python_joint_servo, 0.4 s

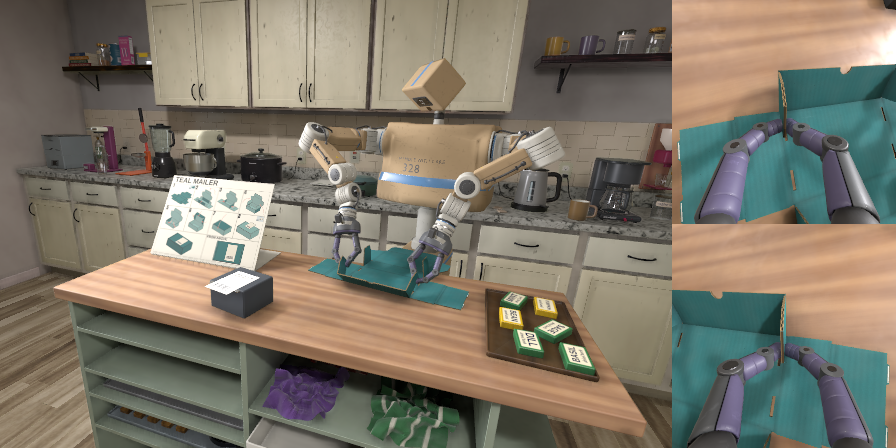R joints 97 22 -124 102 -34 -26 -112, 485 -124 50, 49 26 -83, 13 -97 -22, 0, tips 0 -7 144, 0 5 145. L joints 98 19 -124 102 -36 -27 -106, 479 105 54, 50 -25 -83, -11 -97 22, 0, tips 0 6 145, 0 -7 145. Torso joints 550. Base. Camera 1411 365 468, -84 -48 -27, -50 86 3
right.servo_j([1.685, 0.389, -2.166, 1.779, -0.601, -0.457, -1.957])
right.gripper.move(0.000)
right.move_thumb(0.000, -0.007, 0.144)
right.move_index(0.000, 0.005, 0.145)
left.servo_j([1.704, 0.323, -2.172, 1.789, -0.631, -0.480, -1.857])
left.gripper.move(0.000)
left.move_thumb(0.000, 0.006, 0.145)
left.move_index(0.000, -0.007, 0.145)
torso.move(0.550)
base.move(0.000, 0.000, 0.000)

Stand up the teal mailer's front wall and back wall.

right.servo_j([1.619, 0.351, -2.183, 1.787, -0.562, -0.544, -1.964])
right.move_thumb(0.000, 0.019, 0.128)
right.move_index(0.000, -0.034, 0.115)
left.servo_j([1.629, 0.323, -2.196, 1.802, -0.575, -0.575, -1.897])
left.move_thumb(0.000, -0.022, 0.127)
left.move_index(0.000, 0.032, 0.117)
torso.move(0.549)
